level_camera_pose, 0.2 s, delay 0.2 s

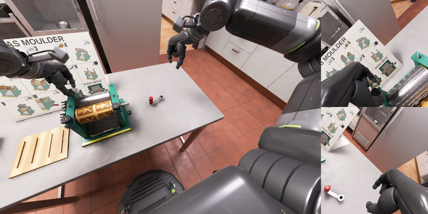R 74 254 429, 0 100 -1, -55 1 84, 21, tips 15 22 124, 15 72 125, 6 44 74, -10 40 66, -21 39 59. L -322 307 298, 0 100 0, 25 0 -97, 22, tips 18 -20 125, 15 -70 125, 7 -43 74, -10 -40 66, -21 -39 59. Base. Camera 1264, 5 80 60, 100 -6 0
R519563357500600499445501584021t500500500i500500500m500500500r500500500l500500500 L419577325500600500525500403022t500500500i500500500m500500500r500500500l500500500 B500500500

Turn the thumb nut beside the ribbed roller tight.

R518563357500600499445501584021t500500501 L420577318501600500543499410018t496495499i500499500
